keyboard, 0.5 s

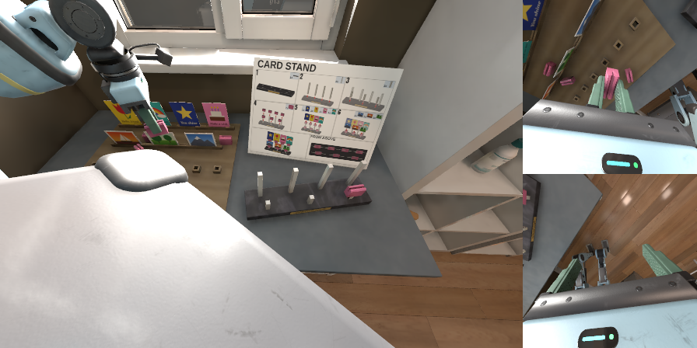R 362 195 -49, 0 100 1, 78 1 -62, 110. L -267 281 357, 0 100 1, 40 1 -92, 19. Base. Head 38 54. Camera 481, 0 81 59, 100 0 0

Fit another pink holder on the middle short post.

L> d90 r22 s64 e4 x19
